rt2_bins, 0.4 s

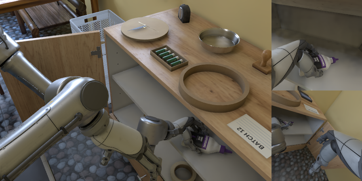R 672 -62 248, 0 0 -100, 100 0 0, 104, tips 9 -10 133, 25 112 135, 7 113 135, -11 113 131. L 858 225 30, 71 -6 -70, -18 -98 -10, 59, tips 12 -11 134, 25 -85 135, 6 -88 135, -12 -85 131. Camera 778 -404 783, -19 73 -65, 97 23 -2

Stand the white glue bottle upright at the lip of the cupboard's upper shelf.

0 128 128 128 128 128 128 0 128 128 128 128 128 128 128 128 128 128 128 128 112 126 129 128 128 77 147 128 128 128 128 128 128 128 128 128 128 128 128
